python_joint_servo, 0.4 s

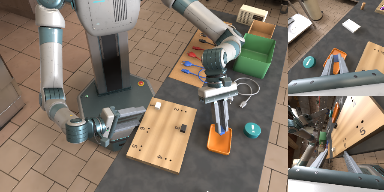R joints 34 15 -18 90 -85 93 29, 577 -12 51, -21 92 -34, 7 -33 -94, 66. L joints 58 37 -48 104 -138 92 47, 748 253 84, 57 0 -82, 1 -100 1, 19. Torso joints 561. Camera 1147 -179 853, -63 21 -75, 31 95 0
right.servo_j([0.599, 0.265, -0.316, 1.570, -1.486, 1.628, 0.501])
right.gripper.move(0.066)
left.servo_j([1.016, 0.653, -0.838, 1.815, -2.414, 1.600, 0.815])
left.gripper.move(0.019)
torso.move(0.561)

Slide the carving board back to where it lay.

right.servo_j([0.624, 0.237, -0.331, 1.533, -1.508, 1.612, 0.492])
left.servo_j([0.995, 0.658, -0.842, 1.809, -2.436, 1.583, 0.828])
left.gripper.move(0.000)
